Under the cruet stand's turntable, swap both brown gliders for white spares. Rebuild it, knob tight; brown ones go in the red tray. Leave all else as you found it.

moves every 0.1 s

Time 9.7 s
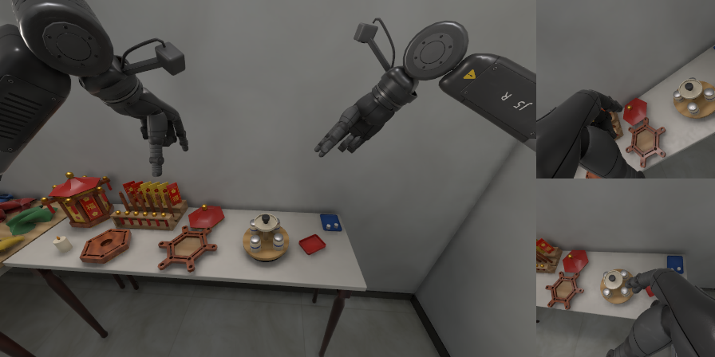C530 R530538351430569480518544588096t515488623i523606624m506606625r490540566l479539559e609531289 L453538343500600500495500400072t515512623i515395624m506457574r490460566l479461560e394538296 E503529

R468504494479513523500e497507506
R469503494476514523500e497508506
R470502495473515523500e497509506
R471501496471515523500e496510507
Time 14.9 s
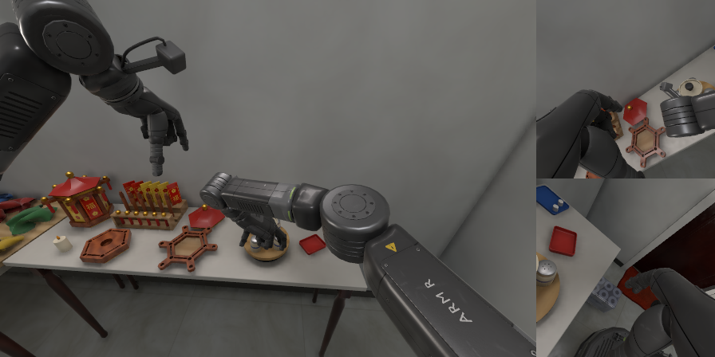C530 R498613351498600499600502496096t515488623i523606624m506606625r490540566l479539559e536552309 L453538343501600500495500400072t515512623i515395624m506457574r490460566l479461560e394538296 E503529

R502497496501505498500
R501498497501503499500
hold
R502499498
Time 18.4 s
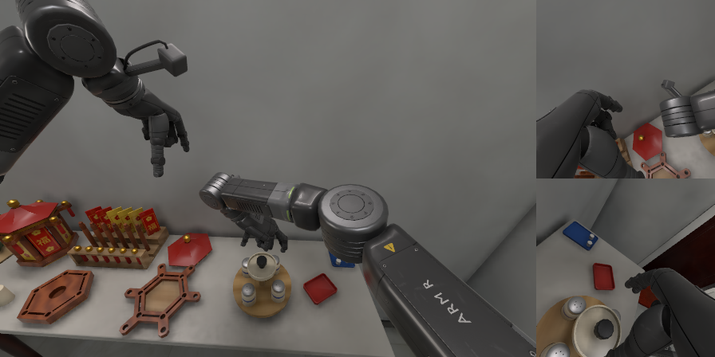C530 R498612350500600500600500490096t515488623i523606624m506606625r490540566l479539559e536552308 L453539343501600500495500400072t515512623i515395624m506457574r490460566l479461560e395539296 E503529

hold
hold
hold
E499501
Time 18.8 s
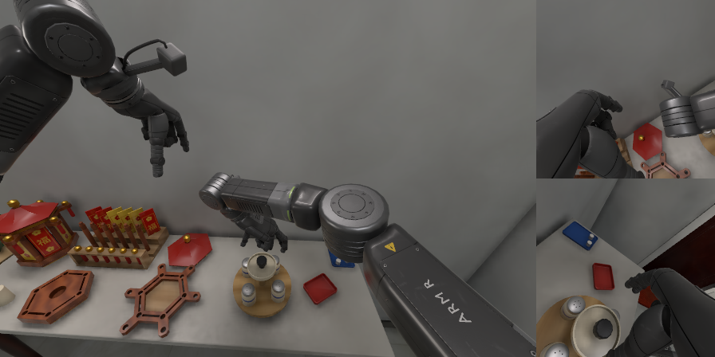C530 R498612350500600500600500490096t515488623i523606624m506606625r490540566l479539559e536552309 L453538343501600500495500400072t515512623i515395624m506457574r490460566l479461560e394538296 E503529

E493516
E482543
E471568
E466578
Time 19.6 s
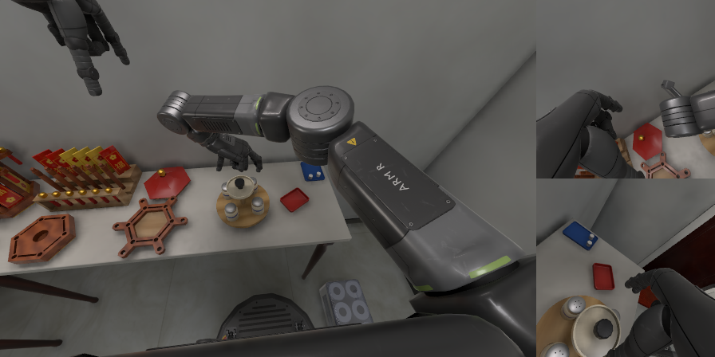C550 R479606352500600500600500506096t515488623i523606624m506606625r490540566l479539559e523545317 L436532337501600500511500401072t515512623i515395624m506457574r490460566l479461560e385532282 E494550

hold
hold
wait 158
R501505498t500505501i500492501m500495500
R500511497500499500500t500510501i500486501m500489500e499513500
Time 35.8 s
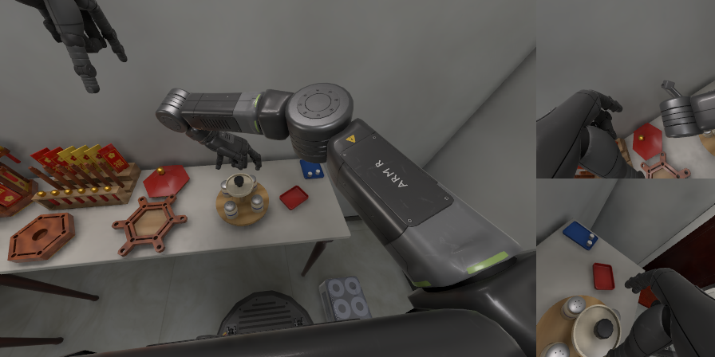C551 R479606352500600500600500507096t515489623i523603625m506605625r490540566l479539559e523545317 L435532337501600500511500401072t515512623i515395624m506457574r490460566l479461560e385532281 E494550

R499514496t500512501i501486501m500488500e498518500
R500514497500499500500t500513500i501489500m500488500e498517500
R500514497t500512500i500489500m500488500e499516499
R500514496501499500500t500513500i500489500m500488500
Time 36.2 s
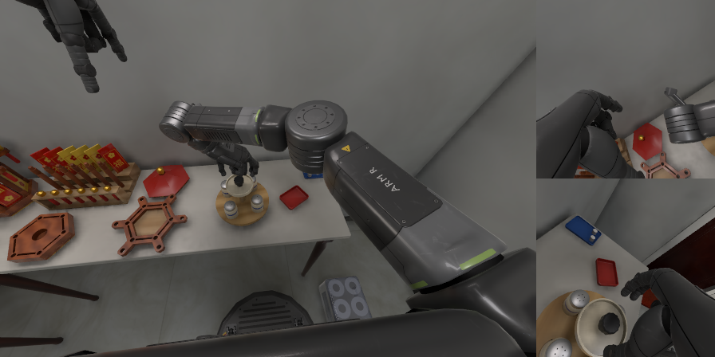C551 R478613351500600500600500508068t515505624i524586626m506589625r490540566l479539559e522552317 L435532337501600500511500401072t515512623i515395624m506457574r490460566l479461560e385532281 E494550

R500514497501499501500t500512500i500490500m500488500
R501514498500499501500t500505500i500495500m500495500
R501513499500499500500t500503500i500497500m500495500
R501511499t500498500m500499500
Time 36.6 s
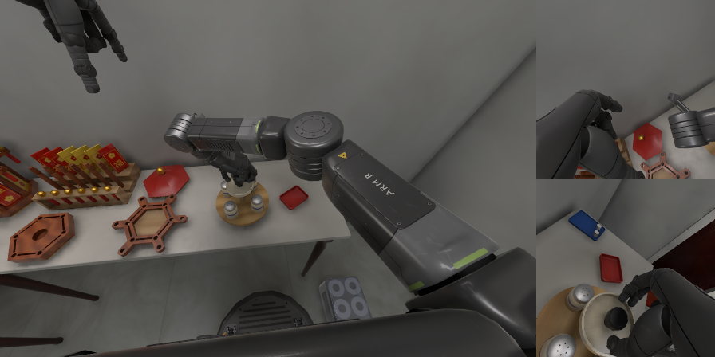C551 R478620350500600500600500510048t515515624i524577626m506579625r490540566l479539559e522557317 L435532337501600500511500401072t515512623i515395624m506457574r490460566l479461560e385532281 E494550

R501507499500499500500t500507499i500495499m500496499r500500499
Rt500501500i500500499m500498500r500501500
Rt500507499i500498499m500496499
Rt500501500i500498500m500498500
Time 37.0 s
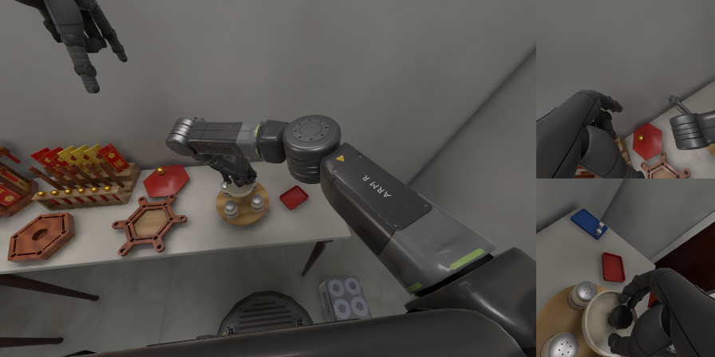C551 R478622350500600500599500511042t515518624i524575625m506576625r490540566l479539559e522558317 L435532337501600500511500401072t515512623i515395624m506457574r490460566l479461560e385532281 E494550

Rt500504500m500496500
Rt500503501i500497501m500496501
Ri500497501m500496501
Rt500504500i500496500m500495500
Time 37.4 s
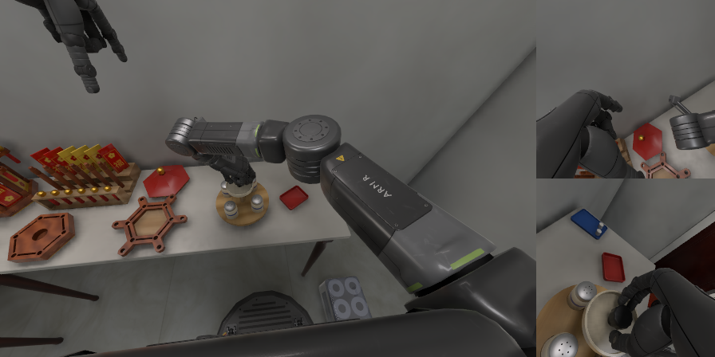C551 R478622350500600500599500511034t515522625i524571626m506571626r490541566l479539559e522558317 L435532337501600500511500401072t515512623i515395624m506457574r490460566l479461560e385532281 E494550

Rt500505500i500494500m500494500
Rt500505500i500494500m500494500
Rt500504500i499500500m500495500
Rt500506499i499497499m500497499
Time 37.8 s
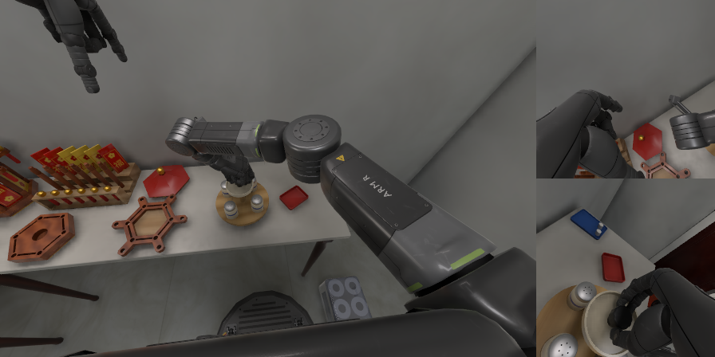C551 R478621350500600500599500511026t515525625i524568626m506566626r490541566l479539559e522558317 L435532337501600500511500401072t515512623i515395624m506457574r490460566l479461560e385532281 E494550

Rt501518495i499491497m500492496r500500497l500500498
Rt502523492i499487496m500490495l501500497
Rr500500497
Rt502522493i498487497m500488496r500500497l501501497
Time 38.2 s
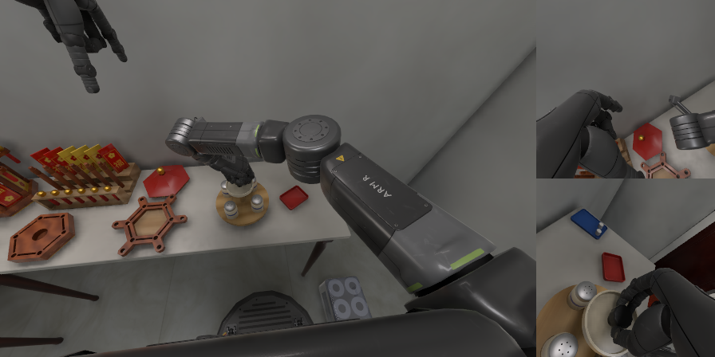C551 R478622350500600500599500511023t516528624i524566625m506565625r490541563l479539557e522558317 L435532337501600500511500401072t515512623i515395624m506457574r490460566l479461560e385532281 E494550

Rr500500497
Rt502523493r500500497l500500498
Ri498487496m499488495r500500497l500500498
hold
Rr500501497l500501498
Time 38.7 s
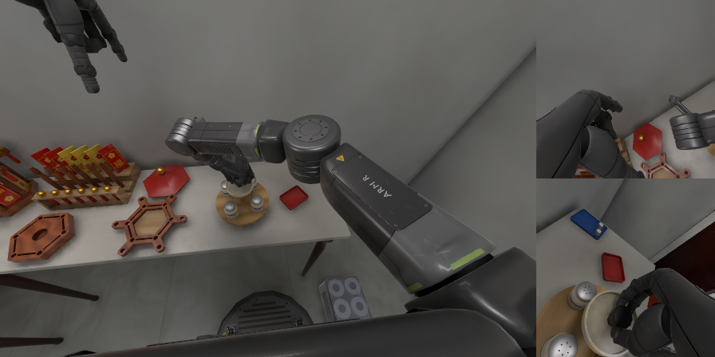C551 R478622350500600500599500511023t515527624i524566626m506564625r490541558l479540553e522558317 L435532337501600500511500401072t515512623i515395624m506457574r490460566l479461560e385532281 E494550

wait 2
Rt502524492r499501499l500501499
hold
Rt502525492i498486496l500501499
Rt502525491r500501499
Rt502526491m500488495
Rt503528490i498485495m500487494
R501499499500497500500t503529489i498484495m500486494
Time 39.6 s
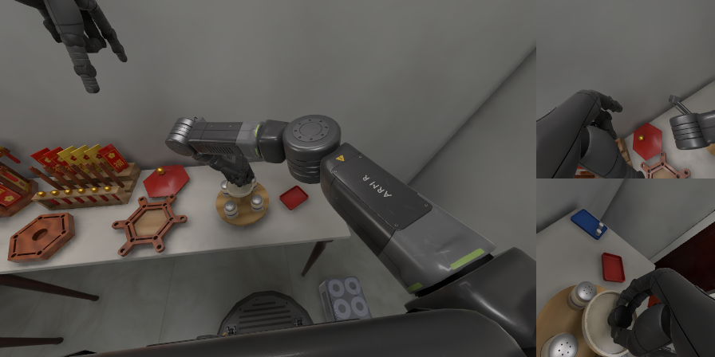C551 R478622350500600500599500511022t515528624i524566626m506564625r490543556l478542551e522558317 L435532337501600500511500401072t515512623i515395624m506457574r490460566l479461560e385532281 E494550

R501499499500494500500
R501499499500490500500t503531488i497483494m500485493e508505502
R501499499500487501500t502531488
R501499499500484501500
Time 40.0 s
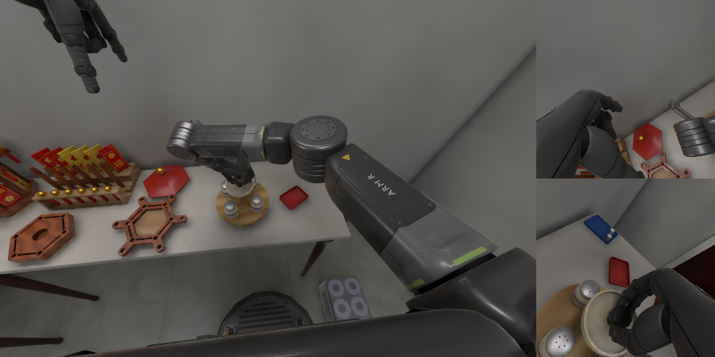C551 R478622350500600500596500527022t519528624i523567626m506563625r490543556l478542551e525559318 L435532337501600500511500401072t515512623i515395624m506457574r490460566l479461560e385532282 E494550

R501499500500482500500t499531488i498482494e511500505
R500499500500479500500e513505505
R500499500501477500500t495531488m499487495
R500499501501474501500e519501506
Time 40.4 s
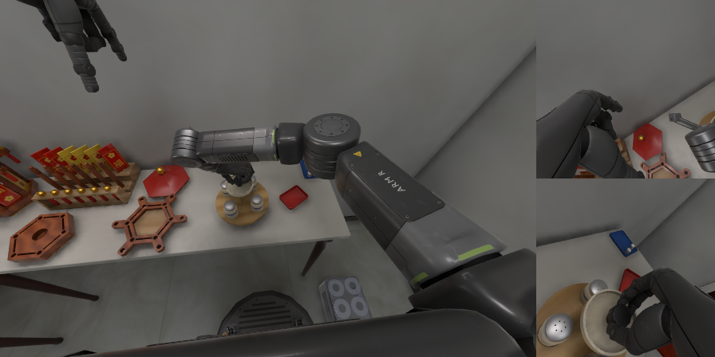C551 R478621350500600500584500555021t523528624i523567626m505562625r490543556l478542551e531559321 L435531337501600500511500401072t515512623i515395624m506457574r490460566l479461560e385532282 E494550

R500499501500473501500t492530488i499480494m500488495
R500499500500478500500
R499499500500485500500t491530487
R499499500500489500500
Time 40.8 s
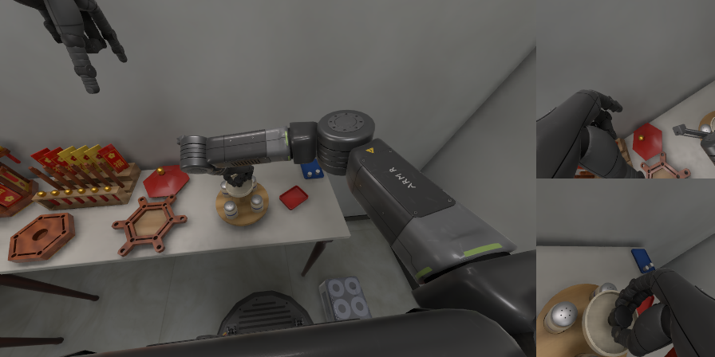C551 R477622350500600500565500576021t513528624i526565626m506565626r490543556l478542551e537558322 L435532337501600500511500401072t515512623i515395624m506457574r490460566l479461560e385532281 E494550

R501499498500490500500t499530488i496484494m500484493
R502499497500491501500
R502499497500490501500t505530488m500483492
R502499497500489500500
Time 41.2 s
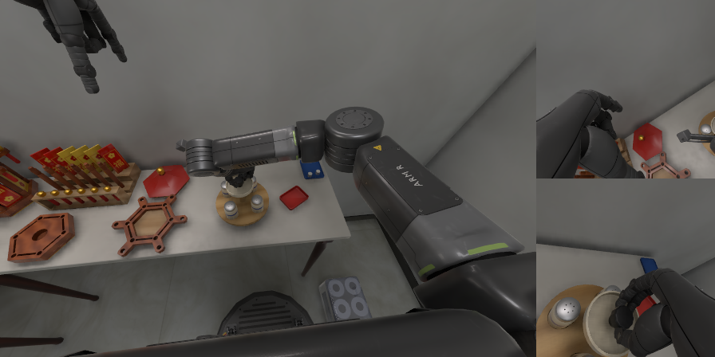C551 R478622350500600501553500585022t511528624i525565625m507566626r490543556l478542551e541557323 L435532337501600500511500401072t515512623i515395624m506457574r490460566l479461560e385532281 E494550

R501499498500488500500t506530489
R501499498499492500500
hold
hold
Rt506530488
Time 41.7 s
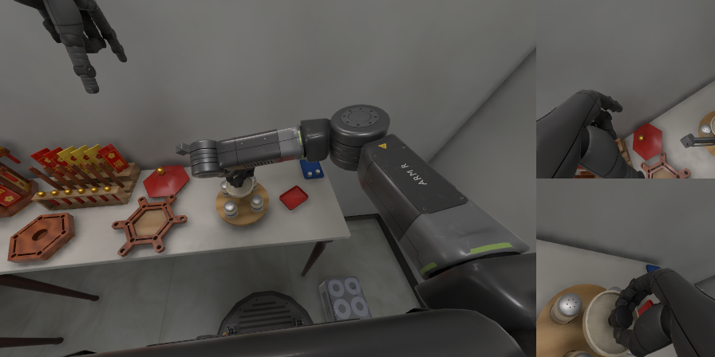C551 R478622350500600500545500589022t512528624i525565625m507566625r490543556l478542551e543557324 L435532337501600500511500401072t515512623i515395624m506457574r490460566l479461560e385532281 E494550

R501499498500494500500t503516496i498492498m499491497
R501499498500484500500t499500500i500500501m500499500
R501499498500472501500t499500500i500499500
R501499498500460501500m501499500e534490503
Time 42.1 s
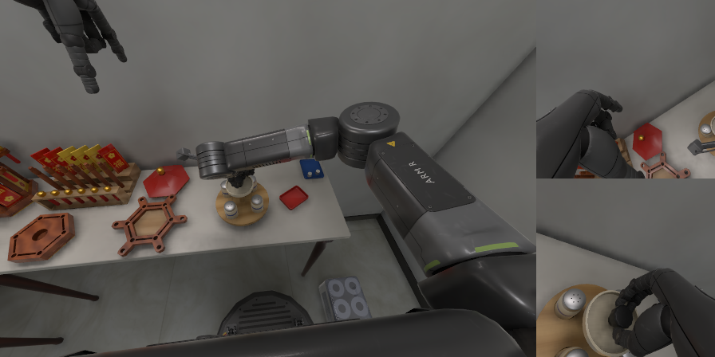C551 R478621350500600500524500597025t512527624i526567626m507567626r490543556l478542551e549555325 L435532337501600500511500401072t515512623i515395624m506457574r490460566l479461560e385532281 E494550

R501499499500453500500
R501500498499451500500i499498499e539490500
R501500498499450500500t503506499i498495499m499496498r500498510l501497508
R501499498500449501500t504511498i497493499m499493498r500498508l501498507e531492497
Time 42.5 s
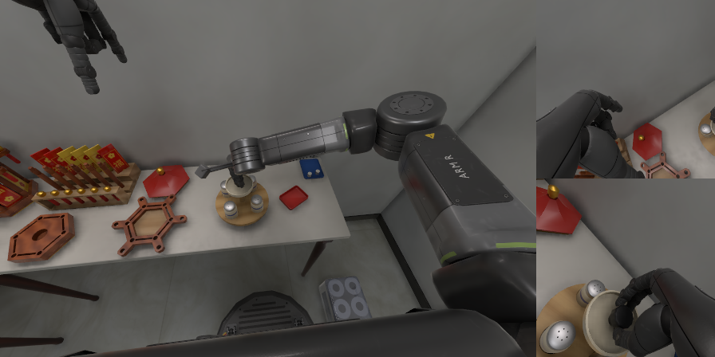C551 R477621350501600500454500589025t512527624i525567626m507567626r490542558l478541552e565551325 L435532337501600500511500401072t515512623i515395624m506457574r490460566l479461560e384532281 E494550

R501499498500454501500t504516496i497490498m499491497r500500503l501499502e520485497
R501499497500463501500r500500497
R500500498499469500500t502515496r500500497
R500499498499471500500t502514496r500500497l500500498
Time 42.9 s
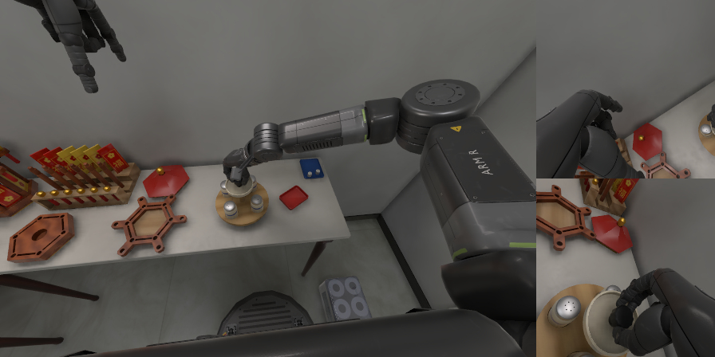C551 R478621350500600500413500549023t513528624i524566626m506566626r490541561l479540555e571546324 L435532337501600500511500401072t515512623i515395624m506457574r490460566l479461560e384532281 E494550

R500499498500471500500l500501498
R500500498500471500500
R500499498500471501500t502514497i499492498m500493498r500501498l500501498e502536499
R501499498500467500500t501514497m500494498r500501498e495547498
